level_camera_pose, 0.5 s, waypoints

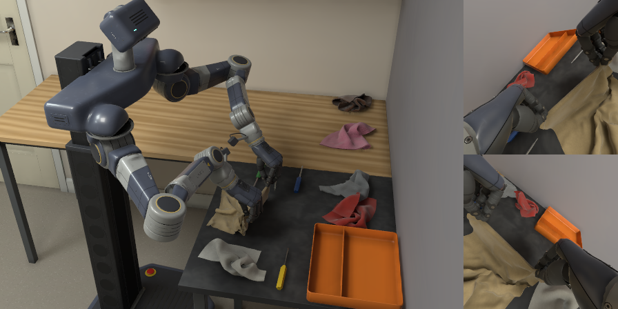R 41 1033 1279, 2 100 5, 98 -1 -18, 0, tips 12 41 125, 18 52 126, 3 52 125, -13 47 122, -28 49 109. L 107 1033 1447, -2 100 -5, -84 1 54, 0, tips 15 -45 123, 21 -50 126, 6 -48 125, -12 -47 122, -28 -49 109. Base. Camera 1129, -1 54 84, 100 1 0
R510758570502600505598499482000t500500500i500500500m500500500r500500500l500500500 L527758612498600495416501554000t500500500i500500500m500500500r500500500l500500500 B500500500

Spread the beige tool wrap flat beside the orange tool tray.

R501752574496600507599505489000t506522491i502486494m501493497r500501500l500501500 L515752618492600496412495546000t505471484i498520491m499509495r500499500l500499500
